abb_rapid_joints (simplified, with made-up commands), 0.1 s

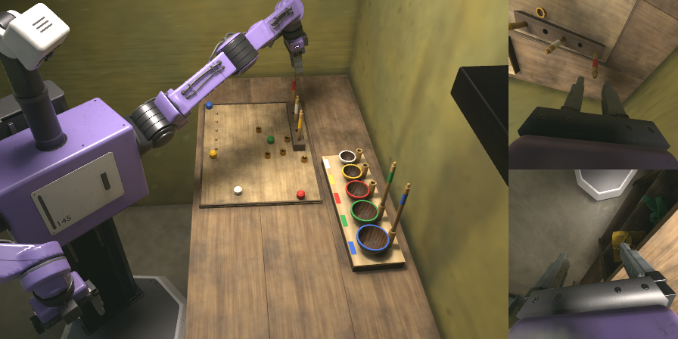R joints 158 40 38 133 -30 -76 81, 355 -161 182, 0 0 -100, 0 100 0, 94. L joints 155 59 -113 50 79 -91 -28, 23 858 205, 10 16 -98, -86 51 0, 34. Torso joints 695. Base. Camera 930 -194 1058, -52 49 -70, 68 73 0
T_ROB_R: MoveAbsJ [157.8,39.9,37.9,132.6,-29.6,-76.0,81.4], v10, fine, tool0;
T_ROB_R: g_MoveTo 94.0;
T_ROB_L: MoveAbsJ [155.4,58.6,-112.6,50.2,79.5,-91.2,-27.8], v10, fine, tool0;
T_ROB_L: g_MoveTo 34.1;
Set_torso [694.5];
Set_base [0.0,0.0,0.0];

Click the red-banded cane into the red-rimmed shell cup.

T_ROB_L: MoveAbsJ [154.8,58.8,-112.0,51.0,79.4,-90.3,-28.7], v40, fine, tool0;
